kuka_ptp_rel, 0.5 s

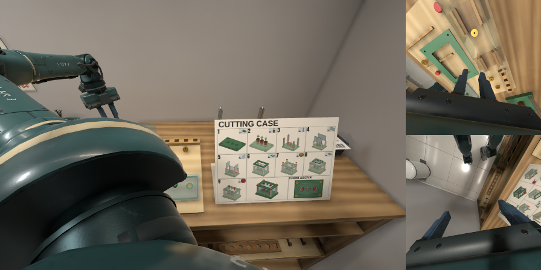R joints 131 39 -94 114 -52 97 -104, 329 -126 383, 0 0 -100, 0 100 0, 110. L joints 55 122 -80 72 -58 84 51, 108 703 200, 4 -19 -98, 97 23 0, 26. Torso joints 480. Base. Head 53 38. Camera 81 68 540, 47 62 -62, 80 -61 0

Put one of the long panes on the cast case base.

L: PTP_REL {A1 0.81, A2 2.02, A3 -11.74, A4 -7.84, A5 1.04, A6 -10.28, A7 18.38}
